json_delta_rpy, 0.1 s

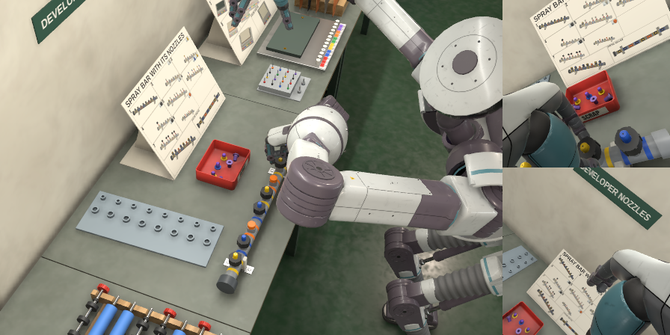R 681 -194 501, 0 0 -100, 100 0 0, 119, tips 21 -14 152, 30 130 154, 6 130 155. L 594 -80 97, 1 0 -100, -100 1 -1, 14, tips 23 -34 153, 23 -82 155, 9 -55 79. Base. Camera 605 1161 1398, 4 -68 -73, -99 -10 4

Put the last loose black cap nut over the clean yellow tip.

{"left": {"grip": 0.00, "thumb": {"thumb_x": -0.8, "thumb_y": 6.9, "thumb_z": 1.0}, "index": {"index_x": -2.0, "index_y": -7.1, "index_z": 1.0}}}
